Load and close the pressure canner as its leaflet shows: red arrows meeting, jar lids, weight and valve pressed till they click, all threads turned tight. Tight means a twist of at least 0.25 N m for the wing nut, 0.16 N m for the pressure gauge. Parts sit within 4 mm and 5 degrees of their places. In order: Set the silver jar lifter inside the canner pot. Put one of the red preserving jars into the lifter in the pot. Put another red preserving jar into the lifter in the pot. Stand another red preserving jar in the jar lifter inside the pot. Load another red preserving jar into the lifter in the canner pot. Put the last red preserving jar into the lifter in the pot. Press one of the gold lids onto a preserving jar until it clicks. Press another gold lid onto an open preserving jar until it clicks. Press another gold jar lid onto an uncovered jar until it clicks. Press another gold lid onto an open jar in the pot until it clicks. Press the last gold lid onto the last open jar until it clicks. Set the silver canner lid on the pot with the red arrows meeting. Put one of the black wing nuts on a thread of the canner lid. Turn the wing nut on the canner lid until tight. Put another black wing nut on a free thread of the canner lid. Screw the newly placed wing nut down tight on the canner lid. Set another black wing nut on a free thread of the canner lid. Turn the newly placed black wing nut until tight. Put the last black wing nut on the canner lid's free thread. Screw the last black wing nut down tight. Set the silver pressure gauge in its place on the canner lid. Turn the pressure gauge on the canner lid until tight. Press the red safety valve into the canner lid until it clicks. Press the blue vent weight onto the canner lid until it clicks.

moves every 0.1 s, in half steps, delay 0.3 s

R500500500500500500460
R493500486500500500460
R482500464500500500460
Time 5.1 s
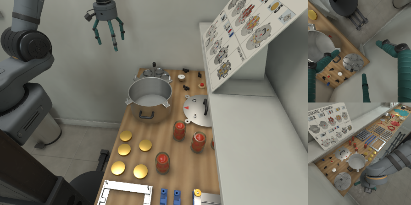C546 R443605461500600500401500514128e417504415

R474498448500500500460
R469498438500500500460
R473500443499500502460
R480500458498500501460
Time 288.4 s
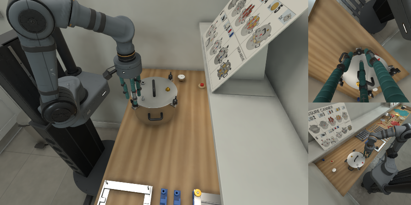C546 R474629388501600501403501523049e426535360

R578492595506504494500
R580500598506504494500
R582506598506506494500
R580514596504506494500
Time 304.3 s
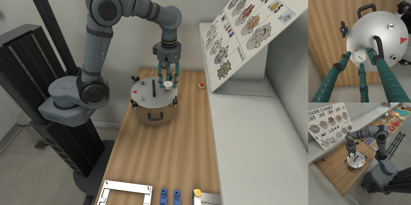C546 R512632411500600500423500437058e462539387

R500500500500440500500
hold
R500500500500498500500
hold
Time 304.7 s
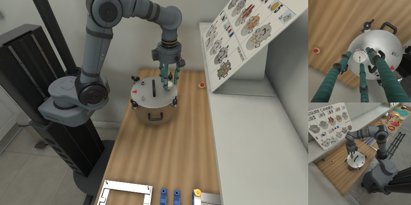C546 R512632411500600500479500402058e462540387

hold
R500502500500500500487
R500504500
R500504500
R500502500500508500500
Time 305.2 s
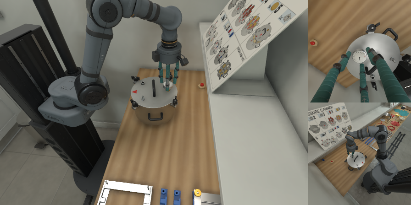C546 R512633411500600500488500401058e462540387

R500500500500546500500
R500502500500586500500
R500502500500602500496
R500502500500606500500
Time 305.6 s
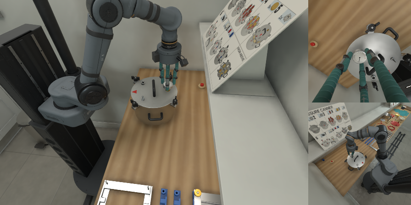C546 R512633411500600500473500404048e463540387

R500502500500606500500
R500502500500604500500
R500502500500604500500
R500502500500604500500
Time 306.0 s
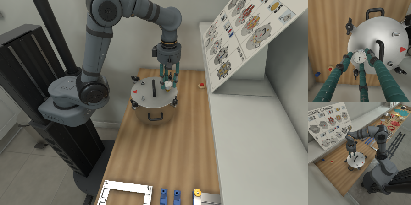C546 R512633411500600500412500452048e462539388

R500502500500604502500
R500502500500606502500
R500502502498606500500
R500502502498604500500
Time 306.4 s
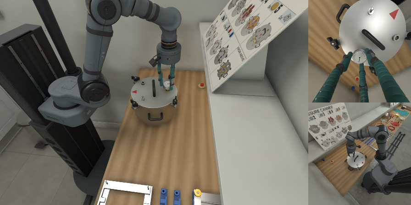C546 R512633411500600500402500520048e462539388

R500502500500604500500
R500502500500604500500e502502500
R500502502500604500500
R500502500502606500500
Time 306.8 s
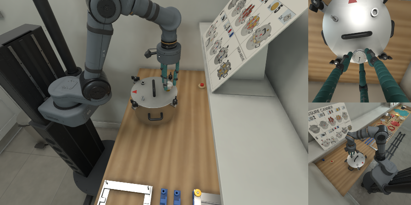C546 R512633411501600500455500590048e461538390

R502502502500606500500
R502502502500604500500
R502502500500604500500
R502500500500604500500
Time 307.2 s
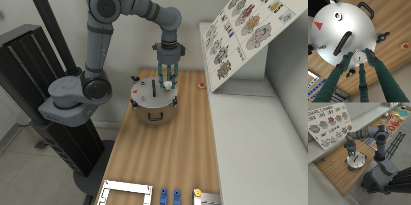C546 R512633411500600500534500594048e461538391

R502500500500606500500
R502500500500604500500
R502500500500604500500
R502502500500606500500
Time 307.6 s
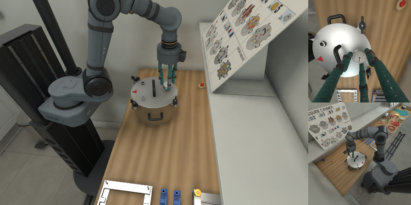C546 R512633411500600500591500541048e461537393

R502502500500606500500
R502500500500604500500
R502500500500604500500
R502502500498604500500
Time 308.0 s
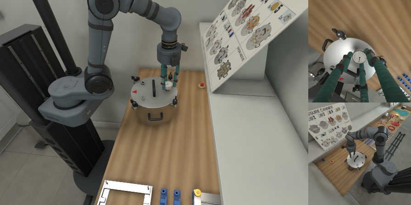C546 R512633411500600500592500462048e460537396

R502502500498606500500
R502500500500598500500
R502500500500560500500
hold
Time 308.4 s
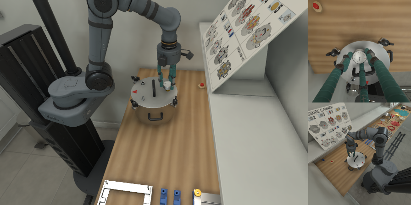C546 R512633411500600500536500407048e459537399

hold
hold
R502498500500500500510
R502496500
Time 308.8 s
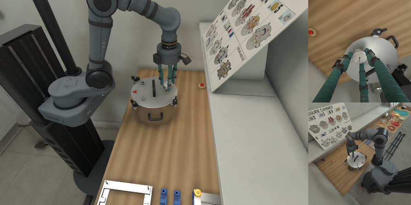C546 R512633411500600500510500401048e459536400

hold
R498498500500490500500
R498500500500454500500
R500500500500416500500
R500500500500398500500
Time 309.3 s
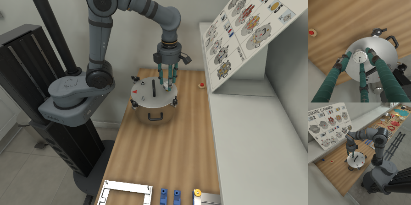C546 R513633411500600500511500401058e459536400

R500500500500396500500
R500500500500396500500
R500500500500396500500
R500500500500396500500
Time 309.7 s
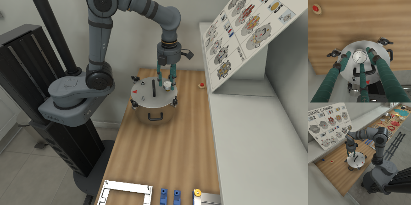C546 R512633411500600500568500427058e459537398

R500500500502396500500
R500500500502396500500
R500500500500396500500
R500500500500396500500
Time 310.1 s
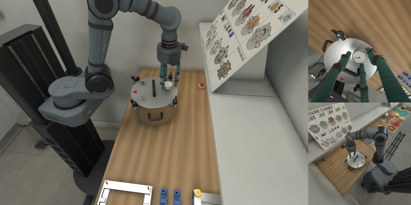C546 R512633411500600499599500488058e460537396

R500500500500396500500
R500500500502396500500
R498500500502394502500
R500500500500396500500
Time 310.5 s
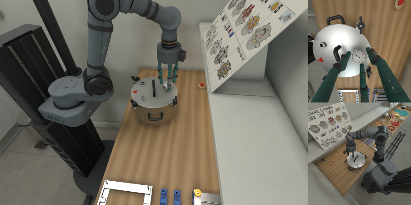C546 R512633411501600500571500571058e461537393

R502500500500396500500
R500500500500396500500
R500500500500396500500
R500500500500396500500
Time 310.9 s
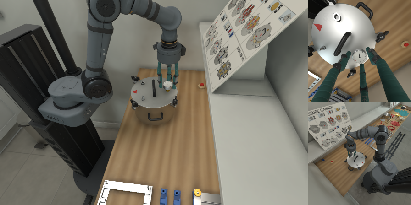C546 R512633411501600500498500600058e461538391

R500500500500396502500
R500500500500396502500
R500500500502394500500
R500500500502396500500
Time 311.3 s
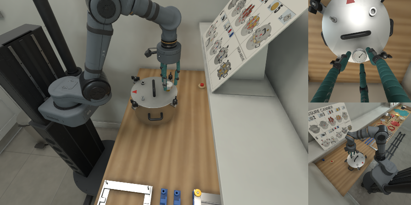C546 R512633411501600500434501575058e461538390

R500500500500396500500
R500502500500396500500
R500500500500394500500
R500500500500394500500
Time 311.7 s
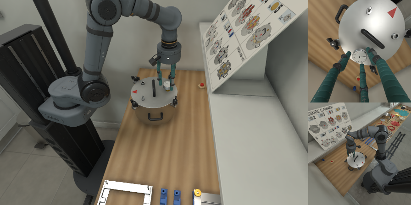C546 R512633411500600500400500504058e462539388

R500500498500396500500
R500500500500396500500
R500500500500402500500
R500500500500440500500
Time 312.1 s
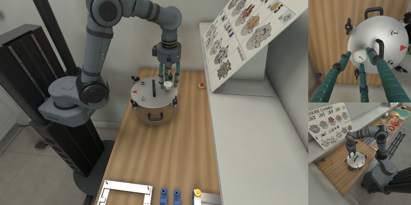C546 R512633411500600500436500423058e462540387

R500500500500480500500
hold
hold
R500502500500500500486
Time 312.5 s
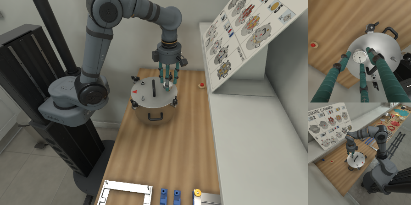C546 R512633411500600500486500401058e462540387

R500504500
R500504500
R500502500500504500500
R500500500500524500500
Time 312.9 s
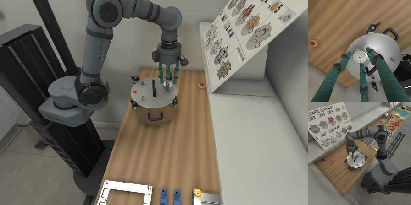C546 R512633411500600500488500401052e463540387

R500500500500548500500
R500500500500574500500
R500500500500598500500
R500500500500608500500
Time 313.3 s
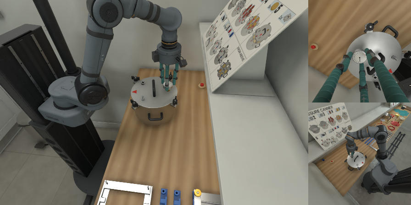C546 R512633411500600500475500403048e463540387

R500500500500608500500
R500500500500608500500
R500500500500608500500
R500500500500608500500
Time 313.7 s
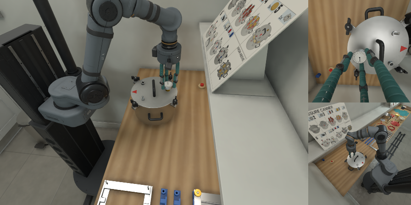C546 R512633411500600500416500446048e462540387

R500500500500608500500
R500500500500608500500
R500500500498608500500
R500500500500610500500e502500502
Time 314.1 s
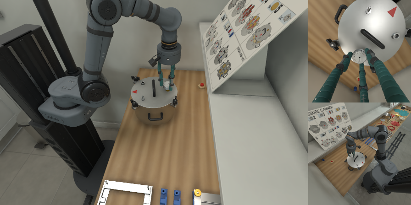C546 R512633411500600500403500525048e462539388

R500500500500608500500
R500500502500608500500
R500500502500608500500
R500500502500608500500
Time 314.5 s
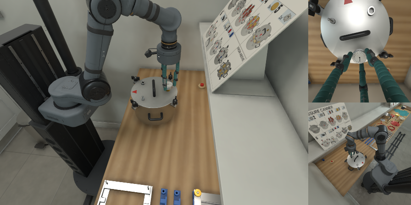C546 R512634411500600500463500593048e462538390

R500500502500608500500
R500500502500610500500
R500500502500610500500
R502500502500608500500
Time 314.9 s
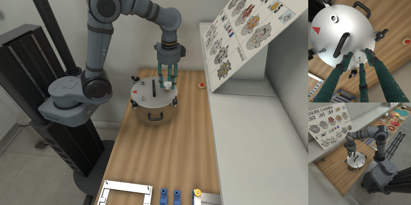C546 R512634411500600500544500590048e461538392

R502500502500608500500
R502500502500610500500
R502500502500608500500
R502500500500608500500
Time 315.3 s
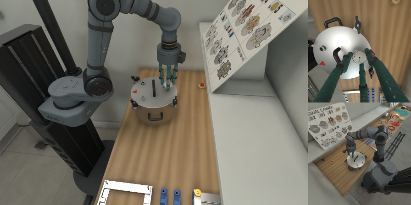C546 R512634411500600500593500537048e461537393

R502500500500608500500
R502500500500608500500
R502500500500608500500e499500508
R502500500500608500500
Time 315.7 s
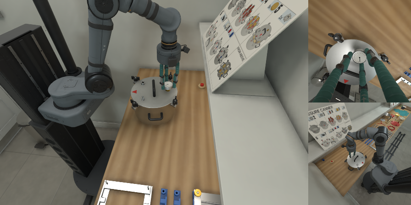C546 R512634411500600500590500456048e460537396

R502500500500600500500
R502500500500562500500
hold
R502500500500502500500
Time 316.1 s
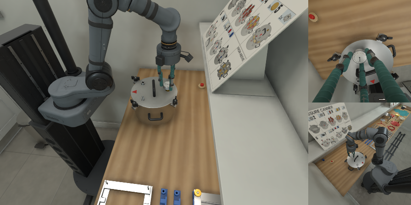C546 R512634411500600500520500402048e459536399

hold
R502500500500500500510
R502498500
R500496500
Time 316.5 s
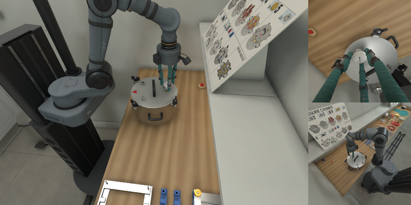C546 R512634411500600500511500401048e459536400

hold
R500500500500492500500
R500500500500454500500
R500500500500416500500
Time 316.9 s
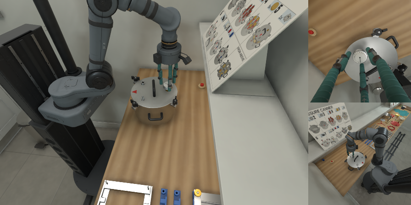C546 R512633411501600500511500401058e459536400

R500500500500400500500
R500500500500396500500
R500500500500394500500
R500500500500394500500
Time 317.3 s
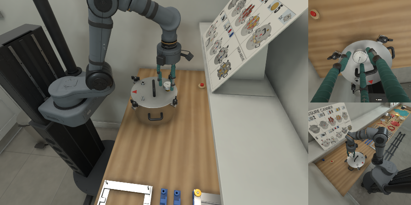C546 R512633411501600500552500414058e459536398

R500500500500396500500
R500500500502396500500
R500500500502396502500
R500500498500402500500
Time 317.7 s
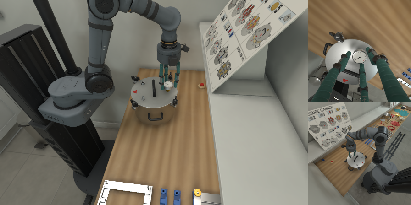C546 R512633411501600499599499488058e460537395

R500500500500440500500
hold
hold
hold
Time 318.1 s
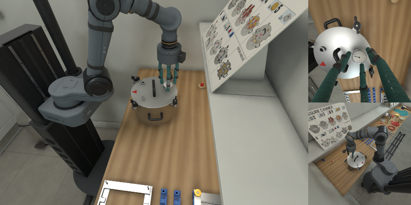C546 R512633411500600499585500552058e461537393

R500502500500500500484
R500504500
R500504500
R500502500500508500500
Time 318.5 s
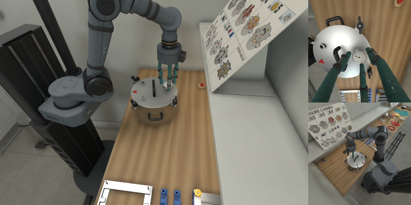C546 R512633411500600500585500553058e461537393

R500502500500544500500
R500502500500584500500
R500502500500602500493
R500502500500604500500
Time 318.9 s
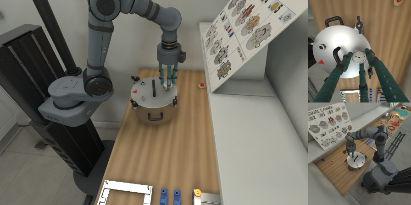C546 R512634411500600499588500547048e461537393

R500502500500604500500
R502502500500600500500e498500504
R502502500500588500500
R502502500500572500500
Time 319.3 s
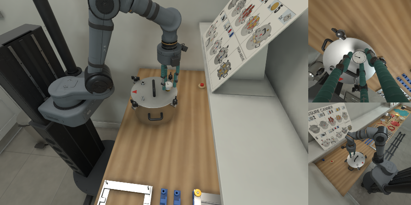C546 R512634411500600500596500473048e461537396

R502502500500552500500
R502502500498534498500
R502502500500518500500
R502502500500508500500
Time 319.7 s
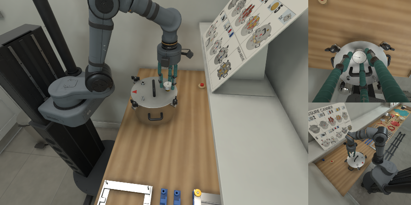C546 R512634411500600500564500423049e460537397

hold
hold
hold
hold
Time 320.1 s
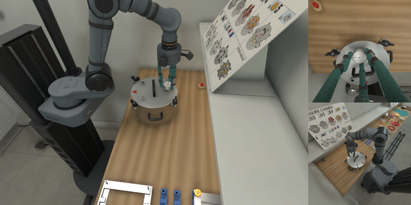C546 R512634411500600500556500417048e460537398

hold
R502498500500502500513
hold
R502496500
R500498500
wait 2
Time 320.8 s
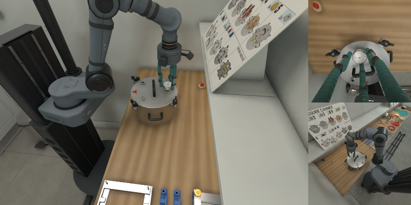C546 R513634411500600500555500417056e460537398

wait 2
R500476500
R500452502498500498500
R503452514489494491500
R510466529479484485500
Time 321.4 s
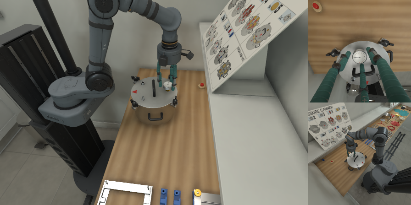C546 R512633411500600500555500416061e459537397

R519482543471476478500
R527496552470468472500
R538512555478458470500
R550528556488446473500
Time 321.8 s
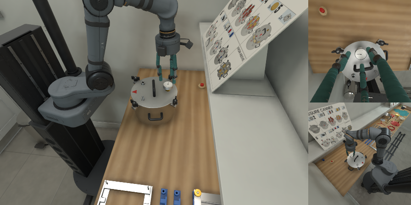C546 R514624414507599492559490420061e455536401

R569548551497442482500
R583564550503444492500
R587572552500450498500
R586572558498456498500
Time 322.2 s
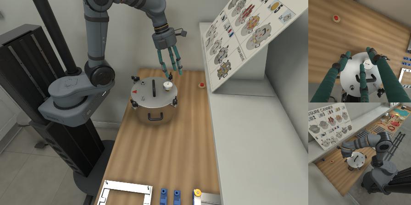C546 R522626426532593482575464445061e452536410

R584570562496466498500
R584568560496472496500
R585560554498478494500
R581552548498484494500
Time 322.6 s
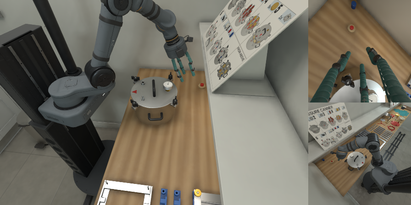C546 R543643439539592495590461481061e473546419

R568542539500488494500
R556534530500492494500
R543522521500494494500
R529514514
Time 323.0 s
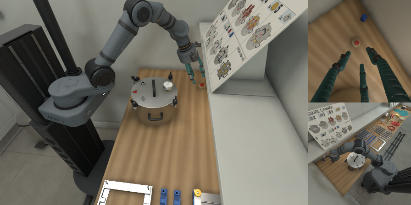C546 R558654450541591498591459494061e484557426

R514508505
hold
hold
R502498500
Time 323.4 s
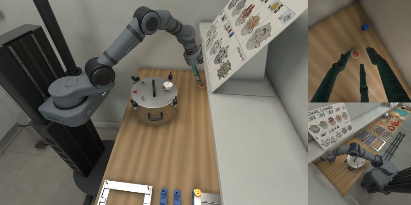C546 R568660455543590499590457499061e490566430

hold
hold
hold
R502514500500498500485
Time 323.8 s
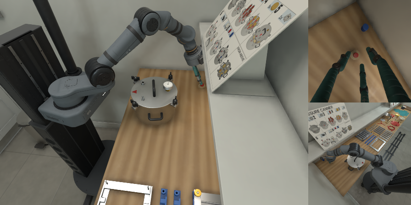C546 R568660455544590500590456498061e490566430

R506528500
R508534501
R508532501
R506524500
